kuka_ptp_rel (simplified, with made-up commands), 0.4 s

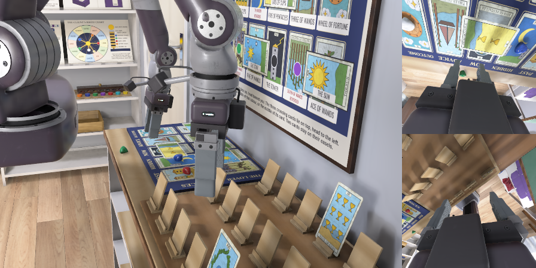R joints 34 2 37 105 0 36 -4, 324 -365 211, -1 0 -100, -49 -87 0, 94. L joints 7 27 43 92 -4 28 -4, 372 234 72, -17 1 -99, -1 -100 -1, 42. Torso joints 754. Base. Camera 109 -901 481, 33 88 -34, 94 -34 2

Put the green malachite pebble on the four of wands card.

R: PTP_REL {A1 -0.07, A2 0.17, A3 -0.02, A4 -0.16, A5 -0.03, A6 0.05, A7 0.10}
L: PTP_REL {A1 3.98, A2 -5.64, A3 5.50, A4 9.42, A5 -3.46, A6 -7.19, A7 -0.42}
